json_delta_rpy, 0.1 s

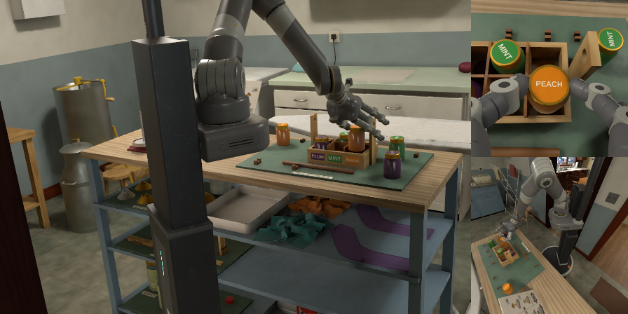R 601 154 152, 61 35 -71, 51 -86 2, 40, tips 0 -33 175, 30 95 176, 0 30 177, -30 94 176. Base. Camera -437 -1302 645, 35 88 -31, 92 -40 -8

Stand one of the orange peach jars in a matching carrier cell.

{"arm": {"position": {"x": -0.6, "y": 0.2, "z": -10.2}, "grip": 0.17}}
